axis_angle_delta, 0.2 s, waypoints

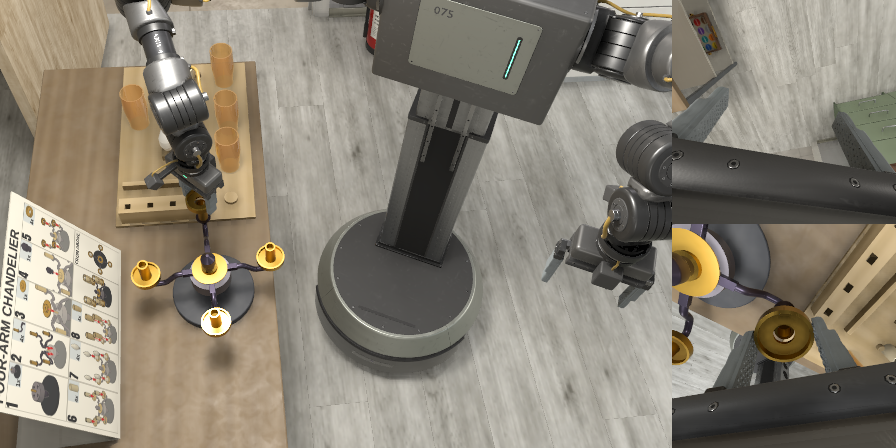R 438 -429 185, 0 0 -100, -31 -95 0, 57. L 506 291 444, 0 0 -100, 0 100 0, 110. Base. Camera 1109 33 1369, -52 -13 -85, -34 94 6

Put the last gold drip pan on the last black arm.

right position: 0.0 0.0 -0.6; gripper: 4.9
left position: 0.0 0.0 0.0
base: 0.0 0.0 0.0
